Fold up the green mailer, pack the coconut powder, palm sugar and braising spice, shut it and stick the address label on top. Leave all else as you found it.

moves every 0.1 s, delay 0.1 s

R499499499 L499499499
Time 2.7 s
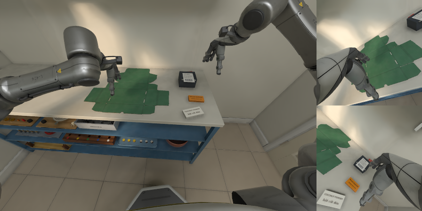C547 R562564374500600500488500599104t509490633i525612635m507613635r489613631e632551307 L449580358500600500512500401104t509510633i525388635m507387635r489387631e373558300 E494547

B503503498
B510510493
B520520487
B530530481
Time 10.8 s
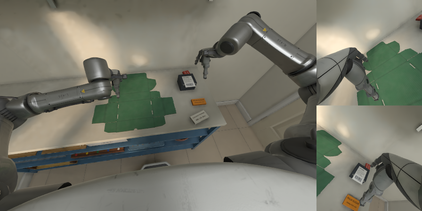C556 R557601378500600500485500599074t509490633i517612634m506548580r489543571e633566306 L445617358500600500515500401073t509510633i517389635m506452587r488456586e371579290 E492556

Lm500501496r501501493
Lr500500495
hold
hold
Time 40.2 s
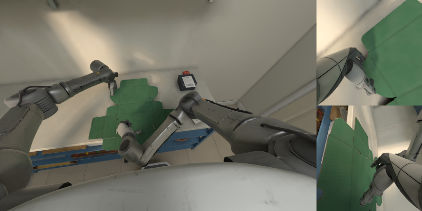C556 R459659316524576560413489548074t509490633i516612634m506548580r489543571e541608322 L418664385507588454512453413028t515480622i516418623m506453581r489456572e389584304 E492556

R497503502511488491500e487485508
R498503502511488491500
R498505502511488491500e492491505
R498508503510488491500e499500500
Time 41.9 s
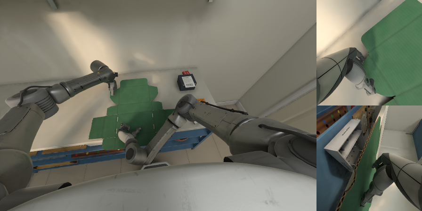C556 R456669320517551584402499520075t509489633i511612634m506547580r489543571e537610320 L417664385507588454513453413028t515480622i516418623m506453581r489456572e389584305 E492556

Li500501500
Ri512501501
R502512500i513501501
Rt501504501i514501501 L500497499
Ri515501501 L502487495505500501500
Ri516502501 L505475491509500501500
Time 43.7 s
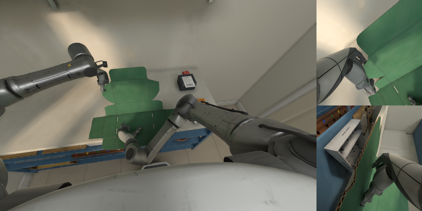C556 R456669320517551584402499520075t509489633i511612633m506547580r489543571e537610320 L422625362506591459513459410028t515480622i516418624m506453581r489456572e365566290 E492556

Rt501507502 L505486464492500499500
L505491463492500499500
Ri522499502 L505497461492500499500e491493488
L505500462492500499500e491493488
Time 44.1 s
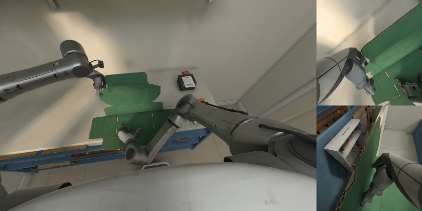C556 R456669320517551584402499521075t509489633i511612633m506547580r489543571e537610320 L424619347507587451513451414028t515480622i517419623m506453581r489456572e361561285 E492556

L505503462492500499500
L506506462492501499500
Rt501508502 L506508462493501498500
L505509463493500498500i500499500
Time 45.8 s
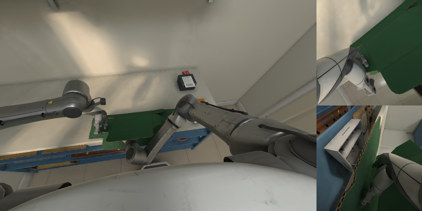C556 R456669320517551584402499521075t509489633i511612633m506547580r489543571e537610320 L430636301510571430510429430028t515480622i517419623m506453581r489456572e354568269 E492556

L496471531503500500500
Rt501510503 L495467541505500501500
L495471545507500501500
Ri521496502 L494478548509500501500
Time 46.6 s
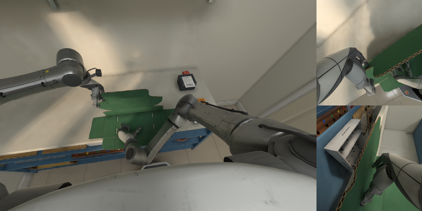C556 R456669320517551584402499521075t509489633i511613633m506547580r489543571e537610321 L426619333508582443511442419028t515480622i516418624m506453581r489456572e358560280 E492556

Ri520489504 L491503550509500501500
Ri520488504 L477504531507500501500
Rt502511503i520487504 L464503510
Ri519486505 L455503498
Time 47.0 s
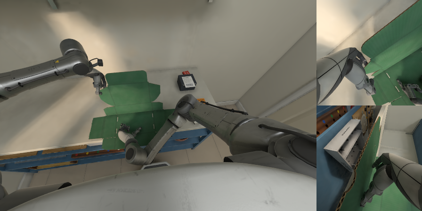C556 R455670320517552584402498520075t509489633i511612633m506547580r489543571e537610320 L421620351507587452512451413028t515480622i516418623m506453581r489456572e361561285 E492556

Ri519485505 L457502497
Rt502512503 L472502498501500501500
Rt502513503
hold
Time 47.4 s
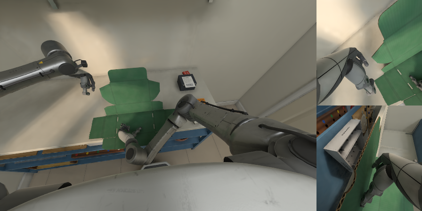C556 R456670320516551584402498520075t508488632i511611634m506547580r489543571e538610321 L405620351507588453512453413028t515480622i516418623m506453581r489456572e357559277 E492556

Rt502514504 L502500501500500500500
hold
Rt502514504
Rt502514504 Lt500501500i500499500
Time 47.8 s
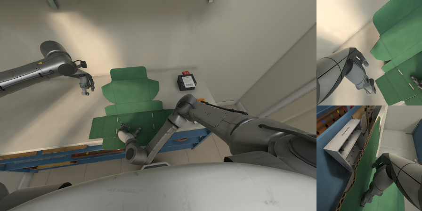C556 R456670320516551584402498520075t509489633i511611634m506547580r489543571e537610320 L404621351507588454512453412028t515480622i516418623m506453581r489456572e356559277 E492556

R503509500 L505503497501504499500t499505504i500496504
R503503500t502515504 L512508492504511498500t498509507i500493507
R503497500 L518512488505516497500t497514510i500491510
R503492500t501510502i516485504 L520513487506518496500t497512508i500492508
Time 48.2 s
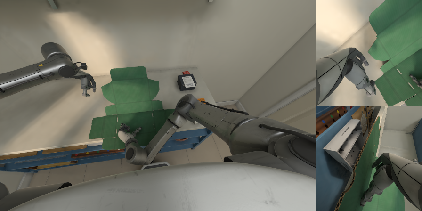C556 R456669320517552584402498521071t509493634i514611634m506547580r489543571e538610320 L407622350505589455506455411036t513485626i516413628m506453581r489456572e356560275 E492556

R507489492497501501500t500497499i503490502 L521512487506517496500t498508504i500491504
R512486481495503507500t500495498i496490501e517513493 L521512486506517496500t498509501i500490501
R516483474494506513500t500499498i492493499e528527481 L522513487506517496500t499508500i500489500e498507494
R517482472494507515500t501505499i496493498e533534471 L522514487506518496500t498510500i500490500
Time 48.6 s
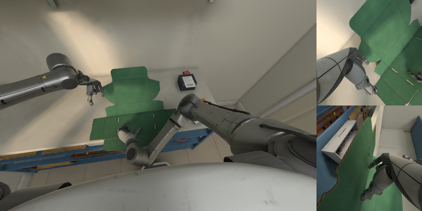C556 R458664316515556581403493523059t510499635i521600637m506547580r489543571e542612319 L415627344499593463481463409056t510499634i516400635m506453581r489456572e355563271 E492556

R516483472495507516500t501508499i498492495e532534466 L522514488506518496500t499508499i500492499
R516485473495507516500t502509496i500492492e528530466 L521516488505517496500
R516488475495507516500t502510493i500491490e527527466 L521516489505517496500
R516490476495507516500t503510491i500496495e523522468 L522516489506517496500
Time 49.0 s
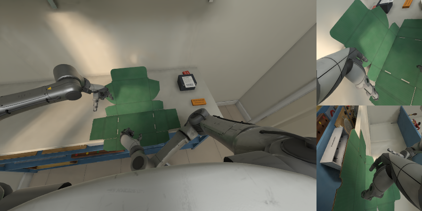C556 R464658305509566575409475533045t512508633i516589631m506547580r489543571e555625307 L423634340495596471456472415073t509510633i516388634m506453581r489456572e355567269 E492556

R516493476495507516500t501505495i500496496 L523516490506517496500
R515495477495507517500t501503496 L524516490506517496500
R514500480495507517500t501502497 L524516490506517496500
R514504482496506517500 L524517490506518496500
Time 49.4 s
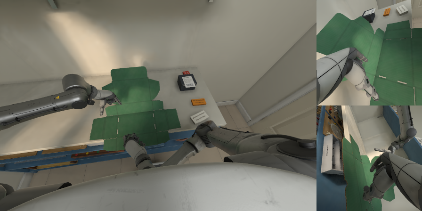C556 R470655296500573569421459544032t514517625i517582624m506547580r489543571e564633296 L432641337494598481435482426074t509510633i516388634m506453581r489456572e356572268 E492556

R514508485495506516500t500500502i500499500e518506485 L524517490506518496500
R514511488495506516500t500507502i501491498m500500498r500500498e518504487 L524517490506517496500
R513514492495506516500t500501499i499500500m500499500r500500499e518503488 L525517490505517496500
R512517496495506517500t500503498i500499500e518502489 L525518491505517497500
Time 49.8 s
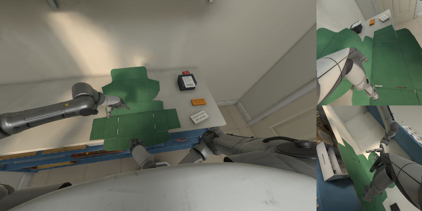C556 R475658289489577563436445554028t514519624i517579623m506548580r489544571e571636289 L442648334496599491417491444074t509510633i516388634m506453581r489456572e358579269 E492556

R511518501495506517500t500498498i499505501m500500501r500500501 L524519492506516497500
R511518505495505516500 L521522492505515497500
R509519509496504514500 L515525494503511497500
R506521512497504511500 L508528497
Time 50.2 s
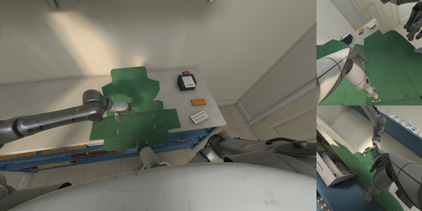C556 R478665289475577559455437563028t515520622i516581624m506547580r489543571e579636284 L451656331499600499406498465074t509510633i516388634m506453581r489456572e361585272 E492556

R502518516498502506500e503497506 L503527499
R499510519e500495512 L501523498501500500500
R498503521500500501500e499493514 L500514499
R498500521e500493513 L500507499
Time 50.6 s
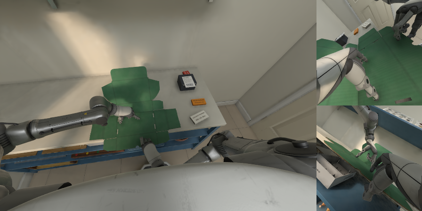C556 R479672296469576558464435567029t515520622i516582624m506547580r489544571e581635286 L453667330500600500405500469075t509511633i516387634m506453581r489456572e364591272 E492556

R498494517498500499500e501494512
R499485510494500496500e503495510 Lt500498501i501500500
R499477505492500495500e503496508
R499474504492500496500e501496508 Lt500497501
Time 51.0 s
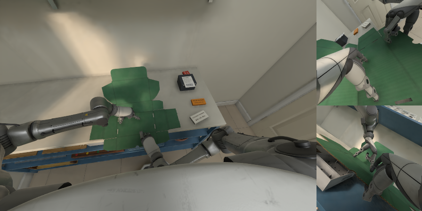C556 R478670303471578555463438569030t514519622i516582624m506547580r489544571e581633291 L453667331500600501405501469075t509512632i516388634m506453581r489456572e364591272 E492556

R499474507494500497500t500502500e500495510
R498475511495500497500t500503500e499494511 Lt500496501
R498477514495500497500t501505500e498493513 Li502499500
R497479518495500498500t501508499e498491515
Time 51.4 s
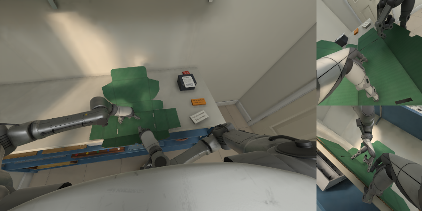C556 R478660305475585547460447575034t514514623i516582624m506547580r489544571e582631295 L453667331500600501405501469075t509512632i515388634m506453581r489456572e364591272 E492556

R497483522495500498500t502509499e498490517 L499508498499500500500t501495502
R496487524495500498500t502510498e498489517
R496492526496500497500t502510498e498489517
R496496527496500497500t502511498e498488516 Li503501501
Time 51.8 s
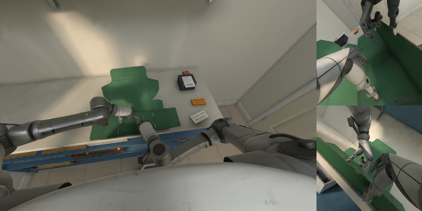C556 R476654313478589541458454578033t514516623i516582624m506547580r489544571e581627301 L453667331500600501405500469074t509510633i515387634m506453581r489456572e364591272 E492556

R496502528496500497500e499489515
R496507527496500498500t502510498e500490514 Li503502501
R497513525496501498500e500492511 Li503503501
R498517522e501494507
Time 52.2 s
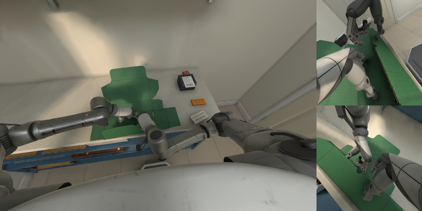C556 R475655324481592535457460581027t515521622i516582624m506547580r489544571e580623307 L453667331499600501405500468075t509510633i515386633m506453581r489456572e365591272 E492556

R499515516t501504500 Li504504502
R500510509500500500500t500503501
Rt500501503 Lt501495501
Rt500500503 Li504505502
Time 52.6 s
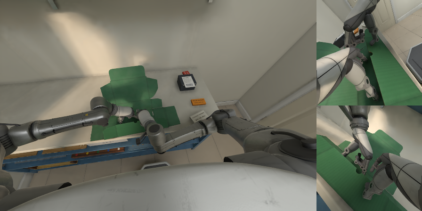C556 R474659329482593533457463582024t516524619i516582624m506547580r489544571e580621309 L453667332499600501405500469075t509511633i516386634m506453581r489456572e364591273 E492556

Rt500499504
Rt499499504
R505495498t499498504 Lt501494502
R512478491 Li503506502
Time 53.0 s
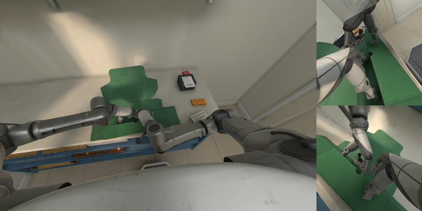C556 R474659330482593532457463582025t515524620i516582624m506547580r489544571e580621309 L453667332500600501405500469075t509511632i516386634m506453581r489456572e365591273 E492556

R519468488500498500500t499497503e515491505
R522467488499495499500t499498501e521484510
R523476493497491497500e527476513 Lt501493502
R521486498495486495500t500497499i500501500e533468515 Li503507503
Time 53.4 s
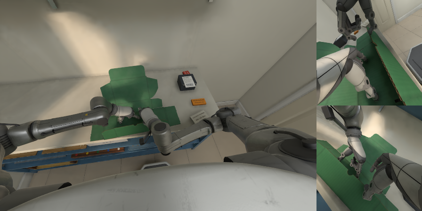C556 R480647325482593531454464581028t515520624i516582624m506547580r489544571e586618311 L453667331500600501405500469075t509511633i517386634m506453581r489456572e364591272 E492556

R521494502494483494500t499495502i500505504e536460517
R522497504493482494500t498489506i500508507
R523497504493482495500t498489509i500509509
R523497504493482495500t498491506i500505506 Lt501492502i502508502
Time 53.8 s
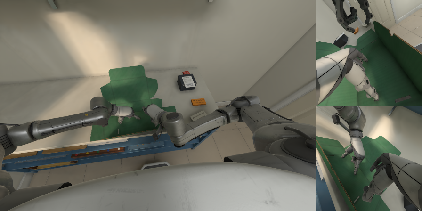C556 R489644325484597520435474571037t513514627i516587628m506547580r489544571e600603317 L453667331500600501405500469075t509511633i517387634m506453581r489456572e364591272 E492556

R517498503495487496500t499499503i500503503
R508499501497494498500t500501501
Rt500501500 Lt501493501
Lt501494501
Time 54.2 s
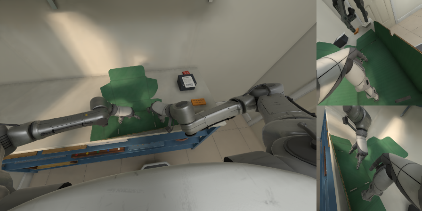C556 R495643326486598511422482559047t512508633i516594634m506547580r489544571e609589319 L453667331500600501405500469075t509511632i517387634m506453581r489456572e364591271 E492556

Li502510503
Lt501494501i502512503
R500500500 Li502513503
R500501500 Li502515504
hold
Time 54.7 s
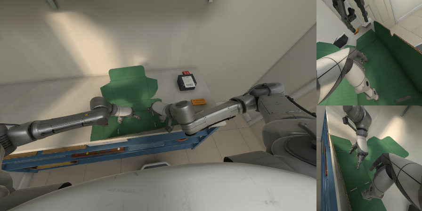C556 R495643326486598511422483560047t512508633i516594634m506547580r489544571e609589320 L453667331500600501405500469075t509511632i517387634m506453581r489456572e364591272 E492556

hold
hold
hold
hold
hold
hold
hold
Li501514503
hold
hold
hold
hold
L498507497
hold
hold
hold
hold
hold
hold
hold
hold
hold
hold
Li502513503
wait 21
Li501513503
hold
hold
hold
hold
hold
hold
hold
L499499497
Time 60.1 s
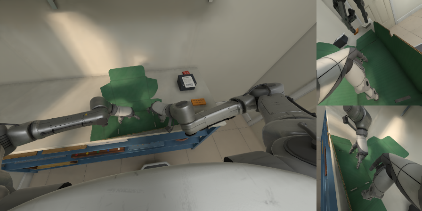C556 R495643326486598511422483560047t512508633i516594634m506547580r489544571e609590319 L453667331500600501405501469073t509511632i516389634m506453581r489456572e364591272 E492556

R498500500500498500500t500499501i500501501 L499490497
R489505503499492498500t499495501i500505501 L499483498
R481509507499486496500t499492501i500508501e481482523 L497478497501500500500t501494502i500503501
R476512509499482495500t498491500i500510500 L485477484504500499500t501492501i499499499
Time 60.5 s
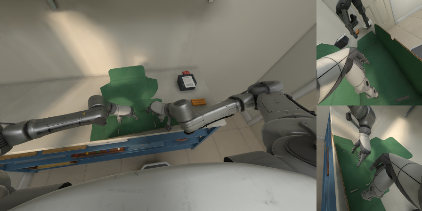C556 R492645327487599509417484554052t511504634i516598635m506547580r489544571e608588321 L453662330500600501405500469062t509506633i517402637m506453581r489456572e363589271 E492556

R476513510499481495500t498490500i500509500 L473477470509499497500t502490500i499501498
R475512509498481495500t498491499i500509499 L466477462512499496500t501491499i499503498
R475512508498481495500t499494499 L464478459512499495500t501497500
R476512509498481496500 L465480459512499496500t501497500i500502500
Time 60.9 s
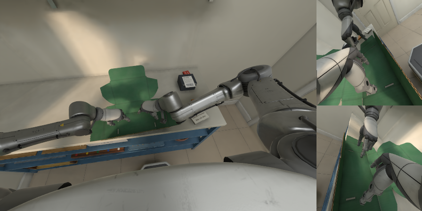C556 R483650331493600504405492530072t509491633i516611635m506547580r489544571e597579332 L443653319504599514405508469049t511494634i516404636m506453581r489456572e354581255 E492556

R477513510498481496500 L465483459513499496500t500496500i500502500m500500499
R478514510498482496500 L467486458514499496500t501491499i501506500m500500498r500500498
R479516508499484496500 L468490456514499497500t500499500i500500499m501500500r500501500
R487519505500490498500 L475497458513499498500t500503500i500499499m500500501
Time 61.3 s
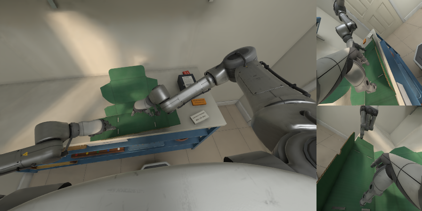C556 R473657335499600500400499503074t509490633i516612634m506547580r489544571e579568341 L429646303509594532407519470041t512488633i517409635m506453579r489456571e346566228 E492556

R496522502500496499500 L481503461512498500500r500500501
R502523500 L487509464512497501500
R502521499 L490520469514495504500
R501518499 L493533475515492506500
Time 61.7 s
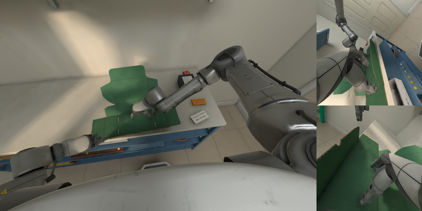C556 R471665336500600500400500497074t509490633i516612634m506547580r489544571e571568343 L421647289508587548408524471046t512492633i516406635m506453580r489457572e350563201 E492556

R501511499 L496542486514490508500
L499542496512491509500
Rt500502501i501500500 L501528502507494506500
Ri502501500
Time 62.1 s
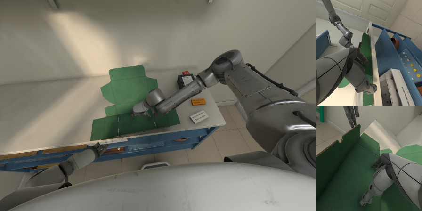C556 R470667337500600500400500497075t508488632i515612634m506547580r489544571e570572343 L419663286492577564409521464046t512492633i516406635m506453580r489456572e367586178 E492556

Rt500503501
hold
Rt501504501 L500498500499500500500
Ri502501500 L499494502494499499500
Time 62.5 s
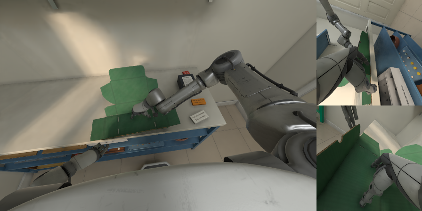C556 R470667337499600500400499497075t509488632i516612634m506547580r489544571e570572343 L419664286491576564409520463046t512492633i516406635m506453580r489456572e371590175 E492556

L496490506490500497500
Rt501505502i502501500 L491489515494501495500
L488492523499504493500
Rt501506502 L490493529500507491500
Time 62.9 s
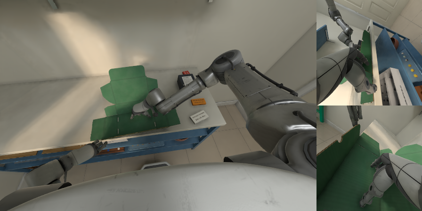C556 R470667337500600500400500497075t509488632i516612634m506547580r489544571e570571343 L416661290496582557410522462046t512492633i516406635m506453580r489456572e363585182 E492556

L494491532497509492500
Ri502501500 L501490533493509495500
Rt501506502 L508489531490509499500i499499500
L512490524489507500500
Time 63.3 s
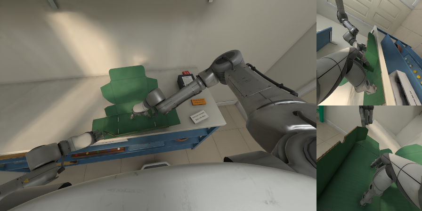C556 R470667337500600500400500497075t509489633i516612634m506547580r489544571e570572343 L415658302510585552408528472045t512492633i517408635m506453580r489456572e351575205 E492556

L514491519489506500500
Rt501507502 L515494515488506500500
L517497514487505501500i499498500
L520500514485504502500
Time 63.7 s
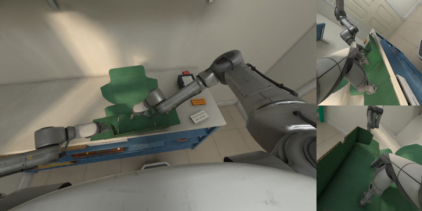C556 R470667337500600500400500497075t509489633i517612634m506547580r489544571e570572343 L421656309514592537406524475046t512492633i516407635m506453580r489456572e346564231 E492556

Ri501501500 L525503511484503504500i499498499
Rt501507502 L528505508484501506500i500498499
L530508501484500506500
Rt501508502 L529509495484499505500
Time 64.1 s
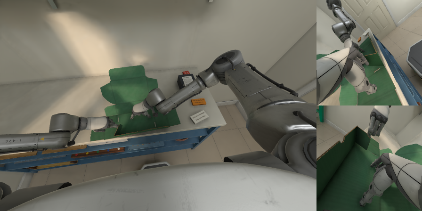C556 R470667336500600500400500497075t509489633i517612634m506547580r489544571e570572342 L430658312509598516404513474046t512492633i515406634m506453580r489456572e348557255 E492556

L526509488488500503500
L522508482494500501500
L514506484i501500501
hold
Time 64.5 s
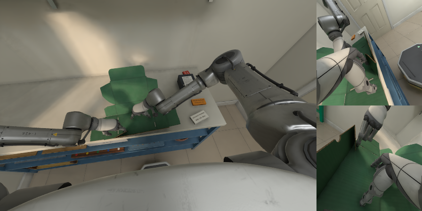C556 R470667336500600500400500497075t509489633i517613634m506547580r489544571e570571342 L440662306505600502404506472046t512492633i515405634m506453580r489456572e352559267 E492556

Rt501508502i501500500
hold
Rt501509502
L500499500
L494489505i500501500
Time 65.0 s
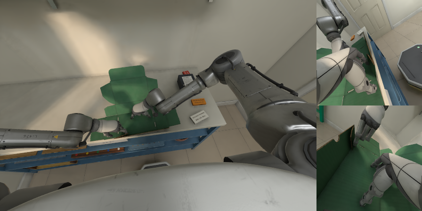C556 R470667336500600500400500497075t509489632i516612634m506547580r489544571e570571342 L440662306506600502404506472046t512492633i516406635m506453580r489456572e352561266 E492556

Rt501508502 L487477510501500500500
Rt501507502 L481471510506500499500e495465493
Rt501506501 L479471504511501498500e490475473
L477473497513501497500
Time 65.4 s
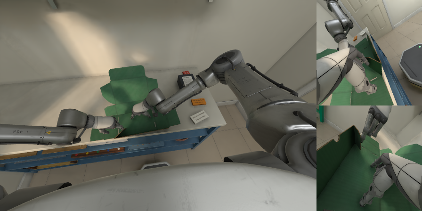C556 R470667336500600500400500497075t509489632i516612634m506547580r489544571e570571342 L436655309506600506404507472046t512492633i516407635m506453580r489456572e351552265 E492556

Rt501506501 L476475493513501495500
L468487502508499494500
L459500515501496494500
L453508525497494494500
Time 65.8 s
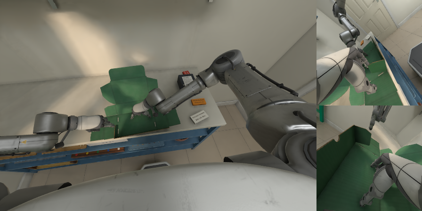C556 R470667337500600501400500497075t509489632i516612634m506547580r489544571e570571343 L425645309512597522405517474046t512492633i516407635m506453580r489456572e346545249 E492556

Ri501501500 L453510528496494494500
L457515530495494494500
L461520533495494494500
L467523536495494494500
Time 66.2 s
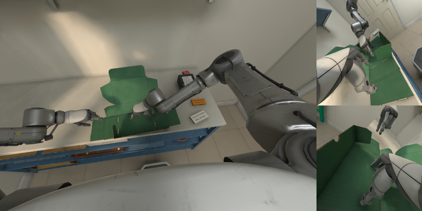C556 R470667336500600500400500497075t509489632i516613634m506547580r489544571e570571343 L406649320519596518409525465046t512492633i516407635m506453580r489456572e348541255 E492556

L471523539495494494500
Ri501499500 L478518545497495497500
L488512550
L506506545
